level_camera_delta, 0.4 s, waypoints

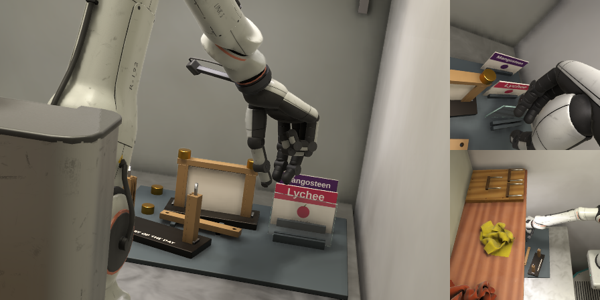R 144 413 1345, 12 99 -8, 72 -3 69, 21, tips 22 44 177, 34 86 178, 9 87 178, -14 57 94, -30 56 85. Base. Camera 563, 3 27 96, 99 -12 0

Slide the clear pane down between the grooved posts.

R532505513506470506496t500503499i499498500m500498499r499500498l500500499 B500500500
